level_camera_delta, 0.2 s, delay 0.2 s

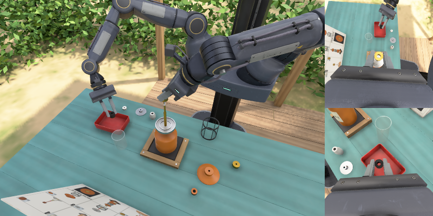R -261 636 592, 34 76 -55, -85 0 -53, 24. L -11 407 455, -58 77 28, 44 0 90, 25. Base. Camera 710, -3 72 70, 100 4 0

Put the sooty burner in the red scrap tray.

R493506503500500500497 L500500499500500500496
